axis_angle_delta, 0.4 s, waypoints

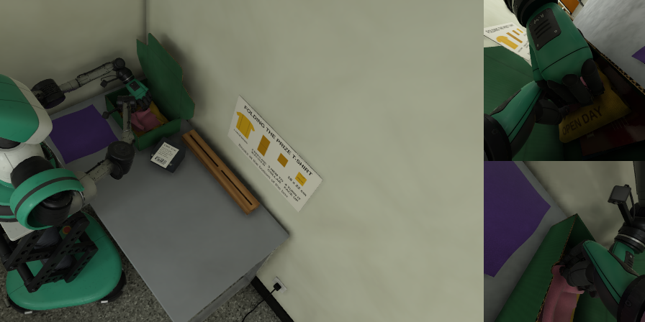R 532 208 69, 28 -13 -95, 12 99 -10, 0, tips 15 48 121, 21 59 126, 4 56 125, -12 53 122, -27 55 109. L 610 217 70, 23 -19 -95, -5 98 -21, 0, tips 15 -47 122, 21 -60 127, 4 -55 125, -13 -51 121, -27 -54 109. Base. Camera -45 -828 1534, 48 30 -82, 74 -64 19

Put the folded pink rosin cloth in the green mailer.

right position: 0.0 0.3 -0.1; gripper: 1.8; thumb: 0.0 -1.9 0.4; index: 0.0 0.3 -0.1; middle: 0.0 0.7 0.1; ring: 0.0 1.0 0.0; little: 0.0 1.0 0.0
left position: 0.0 0.3 -0.1; gripper: 1.6; thumb: 0.0 1.8 0.3; index: 0.0 -0.3 -0.2; middle: 0.0 -0.7 0.0; ring: 0.0 -1.0 0.0; little: 0.0 -1.0 0.0
base: 0.0 0.0 0.0
